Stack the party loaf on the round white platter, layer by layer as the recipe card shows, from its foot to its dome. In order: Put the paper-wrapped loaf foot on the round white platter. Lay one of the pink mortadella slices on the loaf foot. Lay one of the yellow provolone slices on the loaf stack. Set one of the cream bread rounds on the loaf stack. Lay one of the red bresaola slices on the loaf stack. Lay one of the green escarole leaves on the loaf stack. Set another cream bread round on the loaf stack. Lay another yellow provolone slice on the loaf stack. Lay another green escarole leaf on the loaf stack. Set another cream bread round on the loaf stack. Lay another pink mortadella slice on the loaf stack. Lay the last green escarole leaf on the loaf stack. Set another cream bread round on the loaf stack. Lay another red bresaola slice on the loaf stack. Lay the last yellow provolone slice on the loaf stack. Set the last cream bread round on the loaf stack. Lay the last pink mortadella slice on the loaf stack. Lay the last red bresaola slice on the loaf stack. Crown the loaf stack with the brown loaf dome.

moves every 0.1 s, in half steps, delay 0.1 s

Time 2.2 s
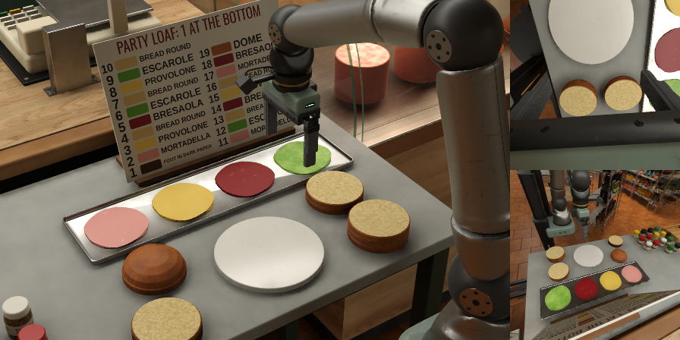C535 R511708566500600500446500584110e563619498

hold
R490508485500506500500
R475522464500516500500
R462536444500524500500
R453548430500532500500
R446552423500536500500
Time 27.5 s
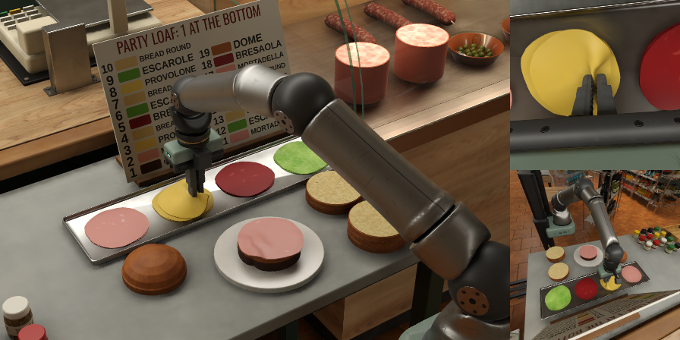C535 R464760603500600500585500553005e515667536

R491444494
R486430490499500498500
R488414486
R502410484
R536432475
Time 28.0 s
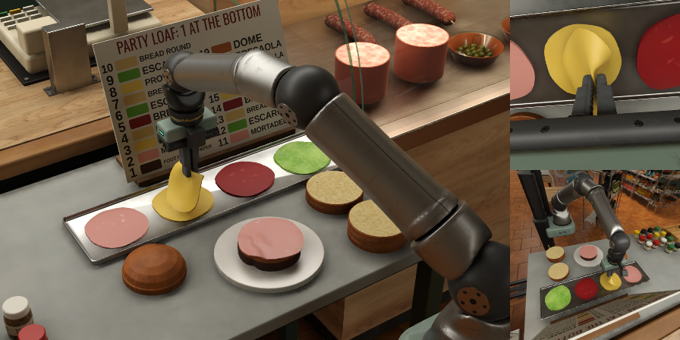C535 R462744601500600500585500553005e516662533

R570462465
R587482458
R593492459
R595496458
R595496458
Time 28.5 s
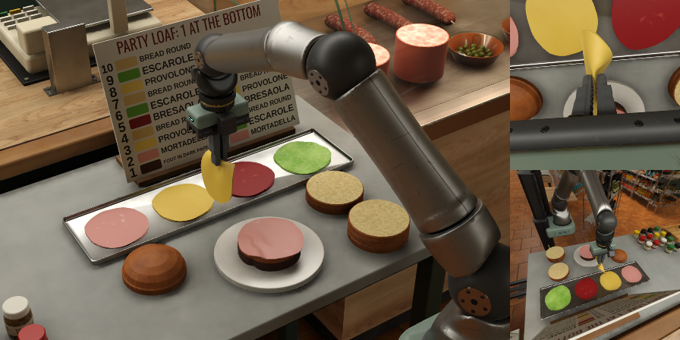C535 R480734592500600500585500553005e528642522

R595496458
R594496461
R591496460
R587496461
R579496466
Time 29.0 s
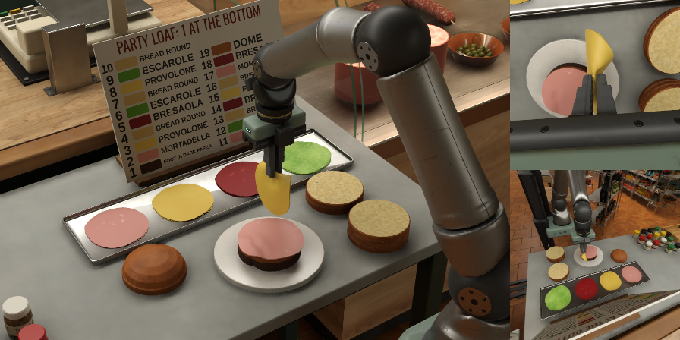C535 R506733580500600500584500554005e545628512

R566496472
R549498479
R535498484
R519500492
hold
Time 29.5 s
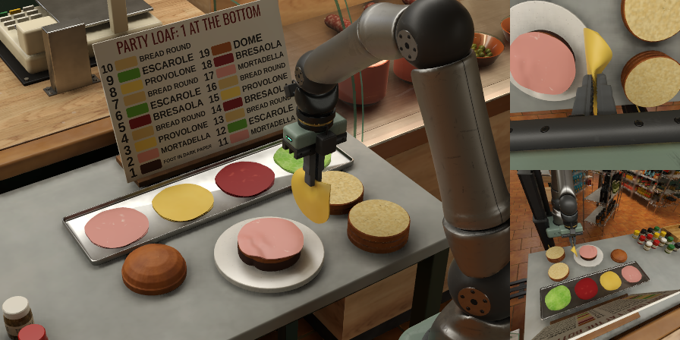C535 R523732572500600500585500553005e556622505

hold
hold
hold
hold
R498500497502500499500
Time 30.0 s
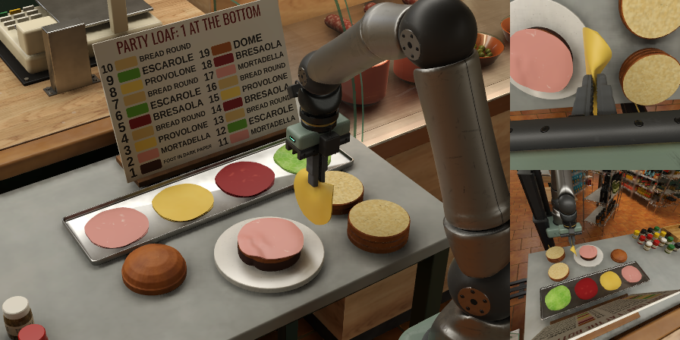C535 R524732572500600500585500553005e556622505

R486508490506500491500
R473514485512500482500
R463520477515500475500
R460520474516500474500
R457522471516500474500
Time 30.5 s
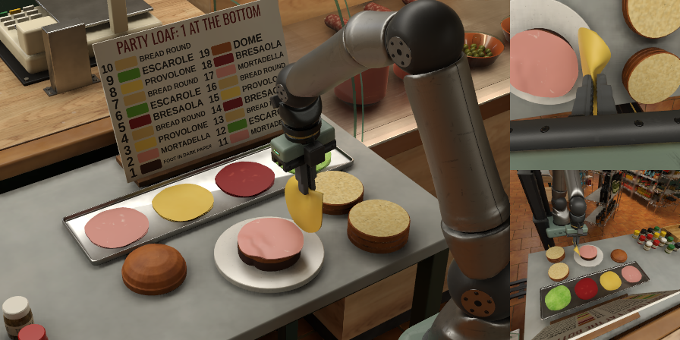C535 R518735569512599508584486553005e550623503

R454522471514500478500
R452528472510500486500
R454532471504500492500
R458534473
R465532477
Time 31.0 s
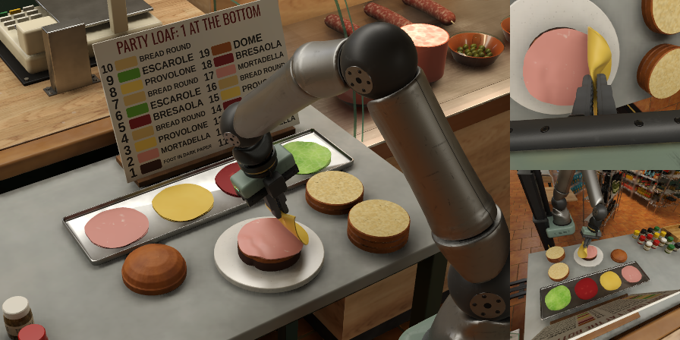C535 R504743560529594518579465550005e533630498

R474526484
R482520488500500500531
R487510492
R488500493
hold
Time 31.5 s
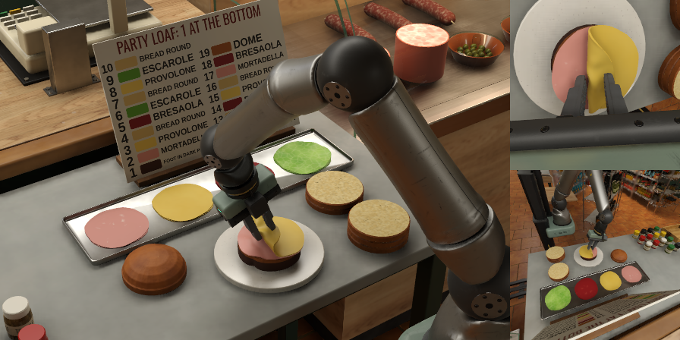C535 R499748557529594518579465550036e529633497

R499500498
hold
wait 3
R499474498
R505454497499500503508
R541466506497500507500
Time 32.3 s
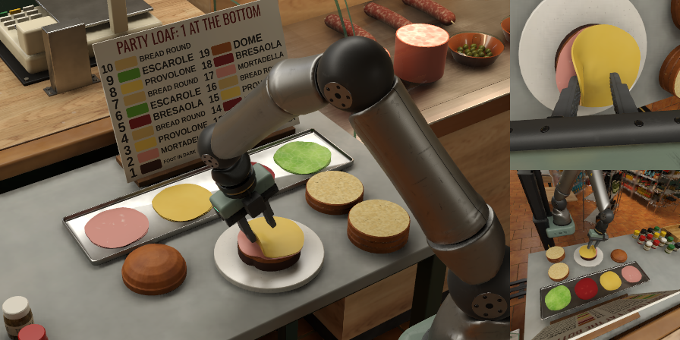C535 R498746556529594518579465550036e530632497

R578492519494500506500
R594502525494500509500
R596506524494500509500
R597508526496500508500
R596508527496500508500
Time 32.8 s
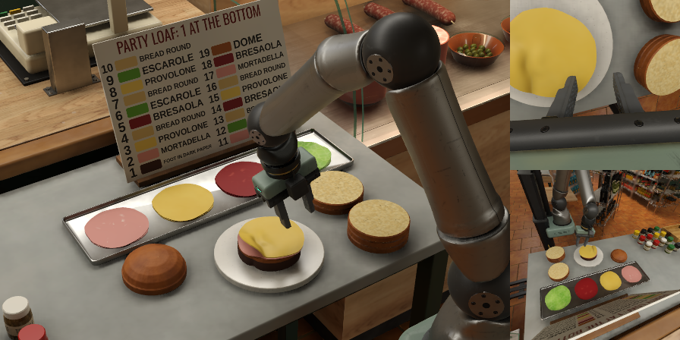C535 R518743561522596514582474552044e545625499

R591506523496500508500
R582506522494500506500
R564506517496500505500
R547504512498500504500
R523502506
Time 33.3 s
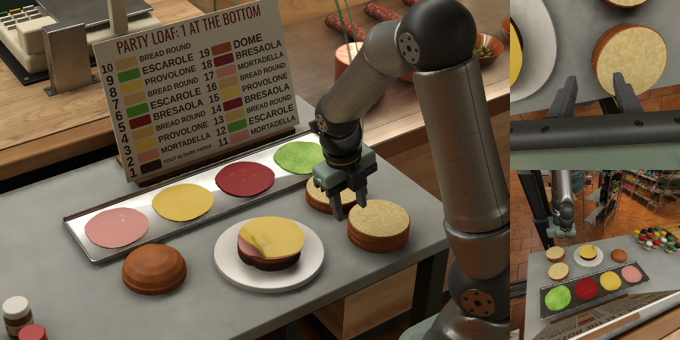C535 R542745567515598510583482553044e557621503

R507500503
hold
hold
R501524502
R504548502
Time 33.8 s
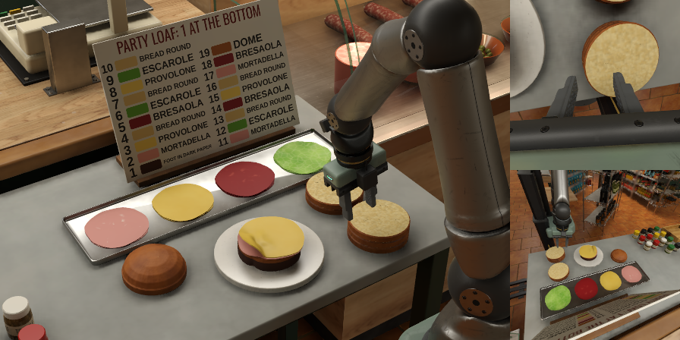C535 R544745568515598509583483553044e557621503

R504550502
R504540502500500500491
R505524504
R506510506500500500492
R508502504
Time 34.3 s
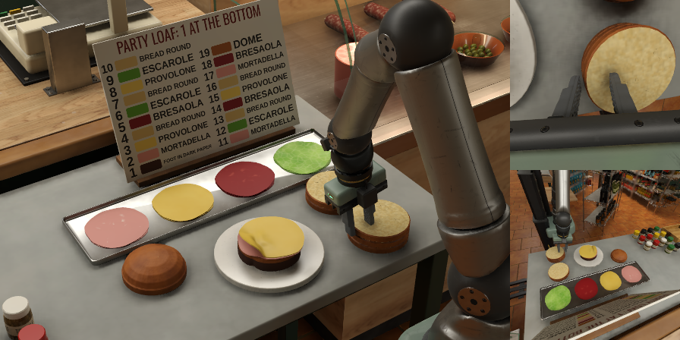C535 R545756568515598509583482553035e550625510

R508502504500500500492
R509502506
R511502505500500500494
R509500506
R508500504
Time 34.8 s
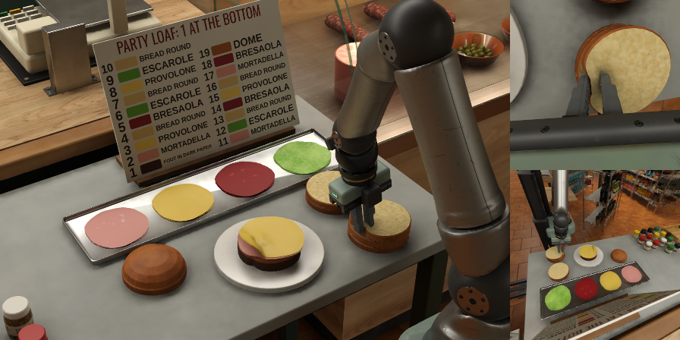C535 R548756570515598509583483553014e551626512

hold
R501500502500500500497
R500500500500500500496
hold
hold
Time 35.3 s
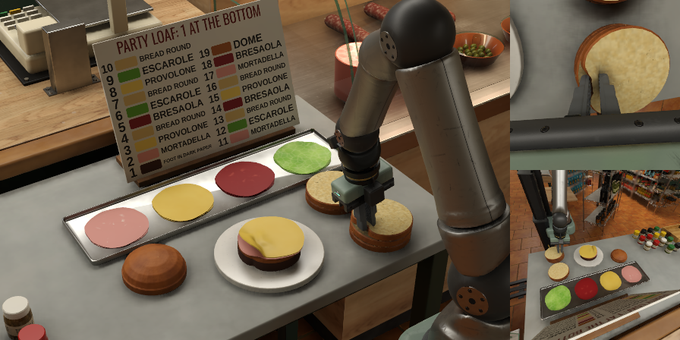C535 R549756570515598509583483553010e551626512

hold
R501496502
R501488502
R504478502
R508464504500500500497
R512450507
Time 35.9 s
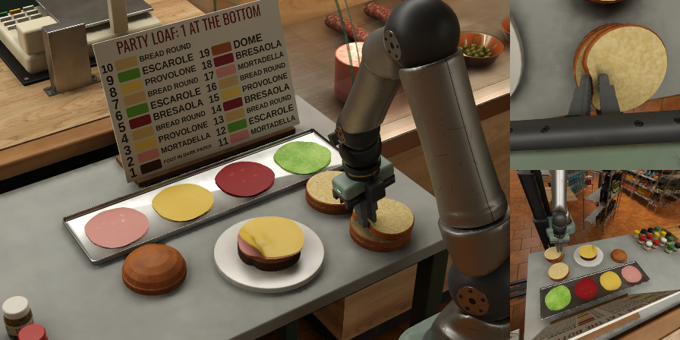C535 R549753571515598509583483553010e553625510

R514440510
R515432512
R515422512
R507418510
R471434500
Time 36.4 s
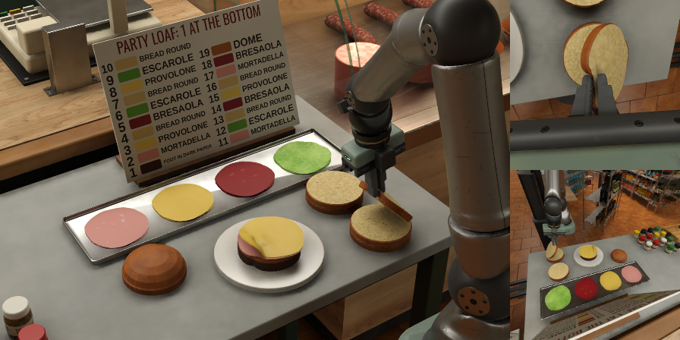C535 R553736573514599509583483553006e564619501

R434456492
R411474486
R407484483
R411490483
R419494484
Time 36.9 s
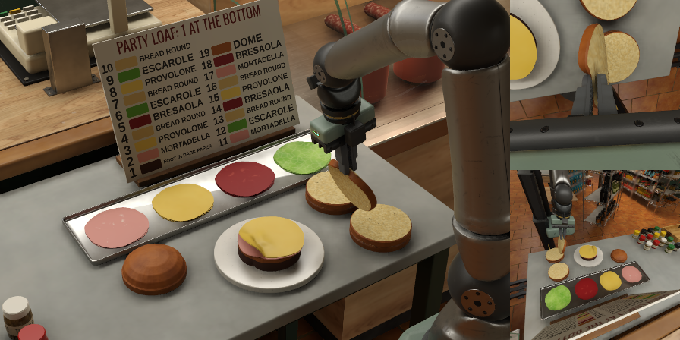C535 R536724571515598509583482553006e564619498

R433494487
R442494489
R453494491
R467496494
R482498498
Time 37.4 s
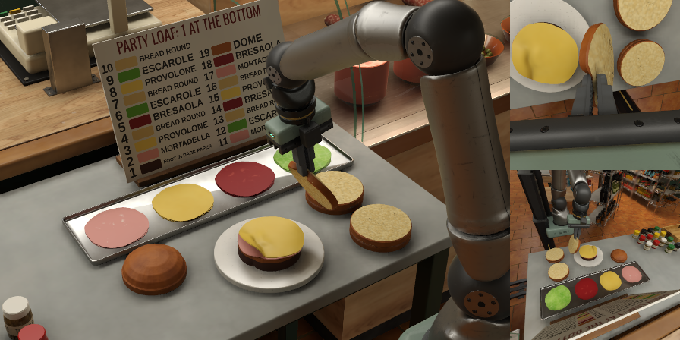C535 R517722567515598509583482553005e556621498

R494500499
hold
hold
hold
R488508493
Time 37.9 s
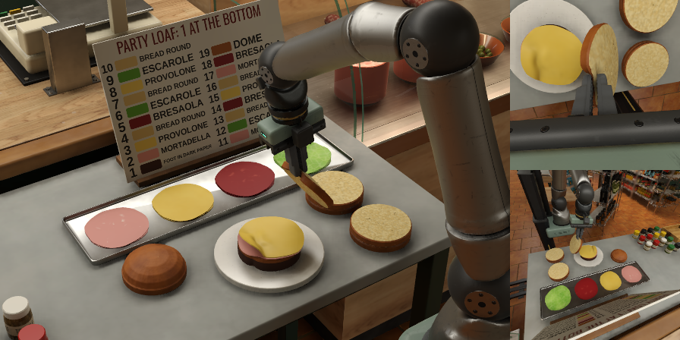C535 R515722567515598509583483553005e555621498

R476518485e489504505
R463526477
R459530475
R455532473
R457532471
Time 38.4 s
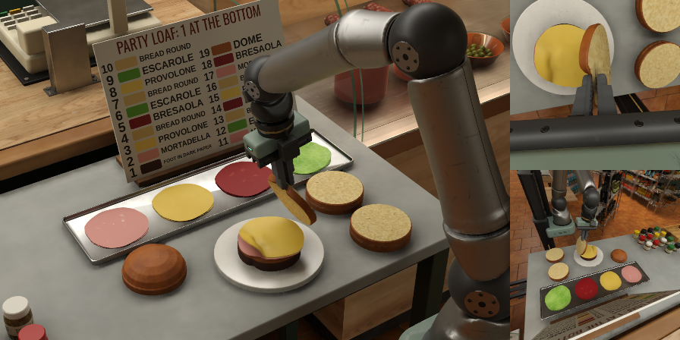C535 R506728562515598509583482553005e549623499

R459536475
R462540475
R465544477
R469548480
R475550485
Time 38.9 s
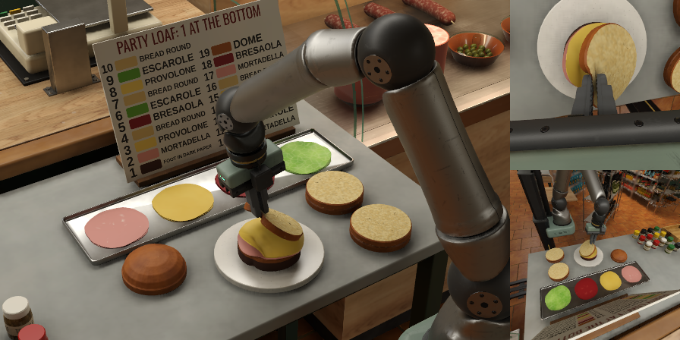C535 R496739555515598509583482553005e539628500

R483548490
R491540494
R495528496501500502539
R499514498
hold
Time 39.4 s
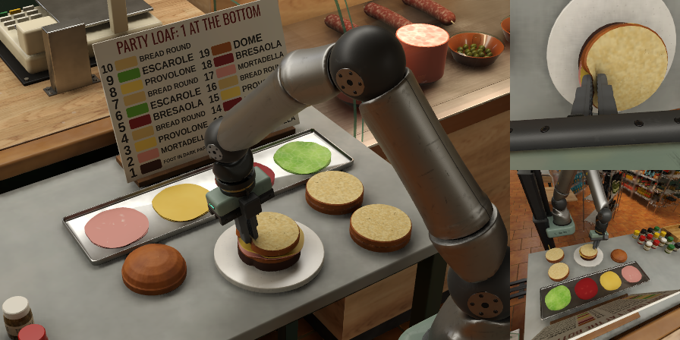C535 R492750553515598510583483553034e533631501

hold
hold
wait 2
R496482498
R492464496
R491446501
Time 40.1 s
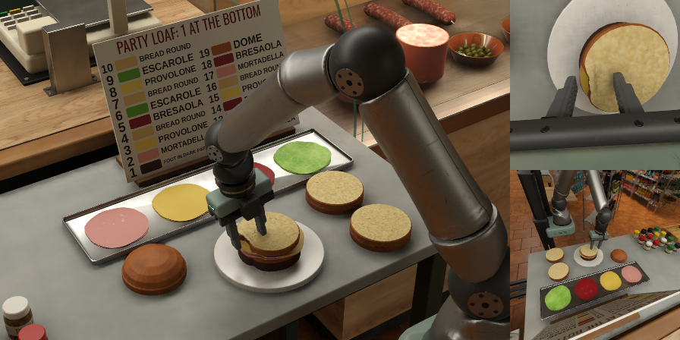C535 R492747552514598510583483553044e535630500

R495442513498500501497
R501468548497500502500
R507502582496500505497
R508518598496500505500
R508520598496500505497
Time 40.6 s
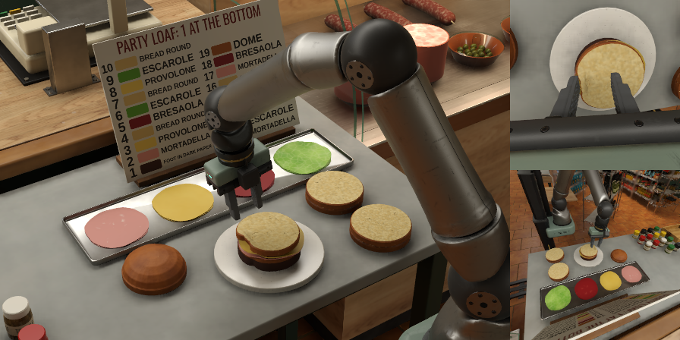C535 R491739562512599508584486553038e536630504

R508522598497500507500
R509524600497500507500
R510522597497500507500
R508522598497500507500
R510522597497500507500e503546575
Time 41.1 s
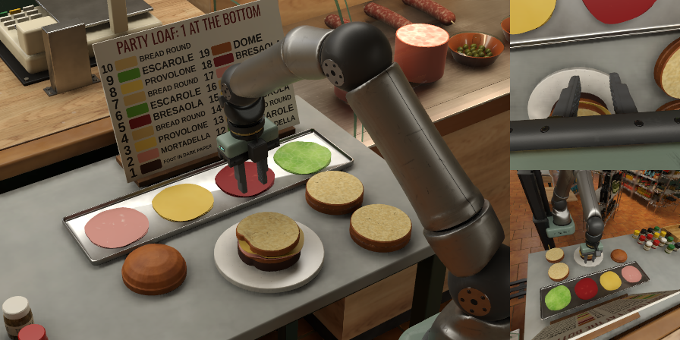C535 R494746593506600504584493553035e531642526

R510522597497500507500
R509520593497500507500
R507518582499500506500
R505514564498500504500
R504510545
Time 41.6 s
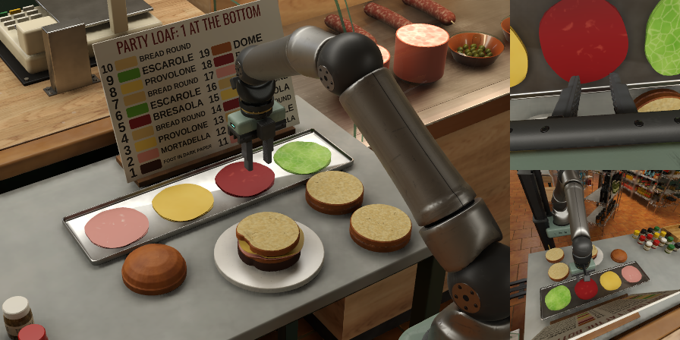C535 R497751617501600500584499554035e532656544

R501506523
R500502507501500502500
hold
hold
R497518502
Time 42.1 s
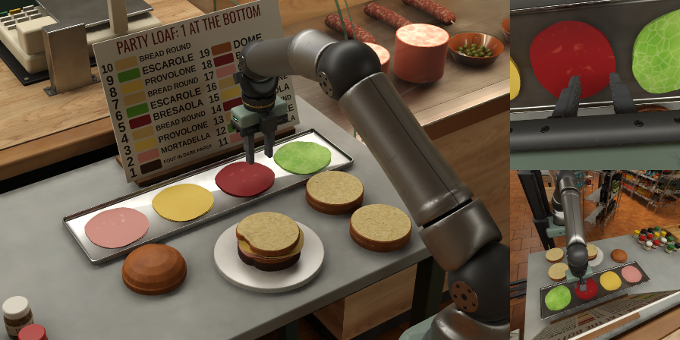C535 R497752622500600500584500554035e533659546

R494536506
R494540506
R497534502
R498530501
R498524501
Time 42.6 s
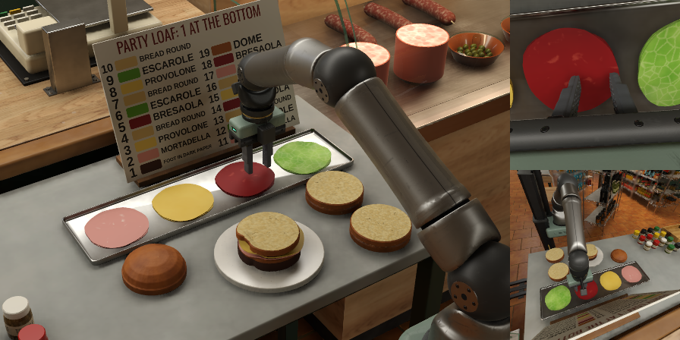C535 R496760623500600500584500554035e531663549

R500512500
hold
hold
R500506500500500500497
hold
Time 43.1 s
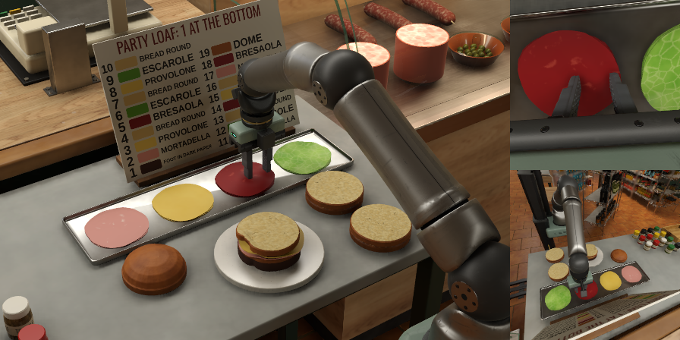C535 R496762623500600500584500554035e531664549

hold
hold
R500506500500500500493
hold
hold
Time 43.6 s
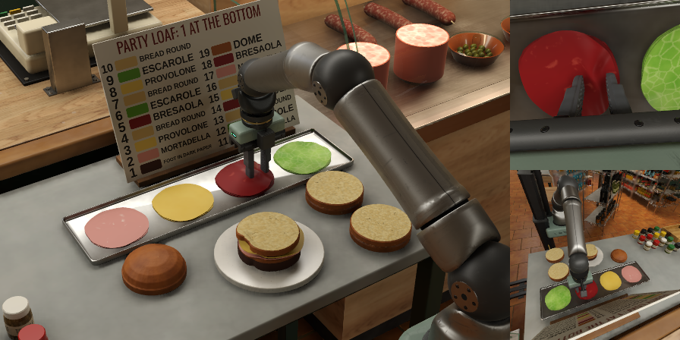C535 R496762623500600500584500554026e531664549

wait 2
R500502500
R500500500
hold
R500500500500500500490
R500500500500500500490
R500500500500500500494
hold
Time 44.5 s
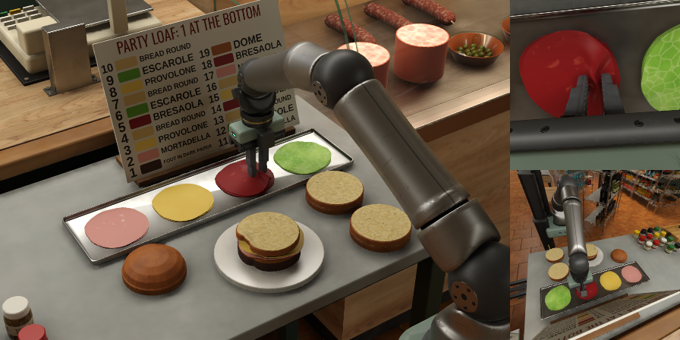C535 R496762623500600500584500554010e531664549

R500502500500500500497
hold
R502500499500500500504
R502496499
R500496500
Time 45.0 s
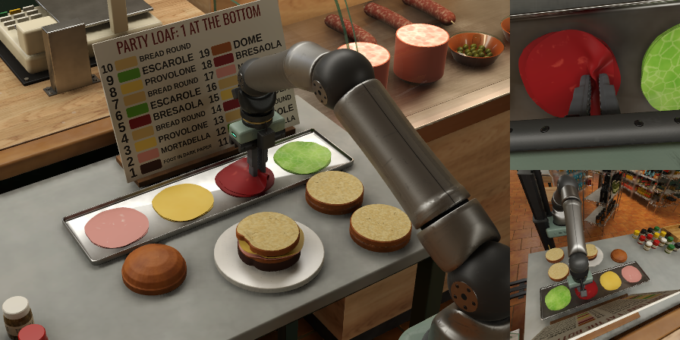C535 R496762623500600500584500554010e531664549

R500496500
R500496500500500500495
R500496500500500500495
hold
hold
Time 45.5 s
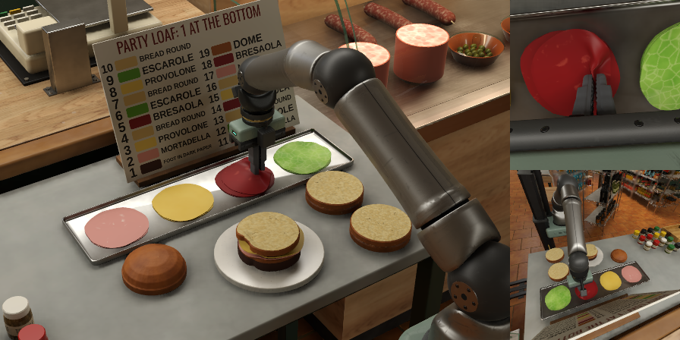C535 R496761623500600500584500553004e531664549

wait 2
R497484499
R496466498
R491446494
R486430490
R485414486
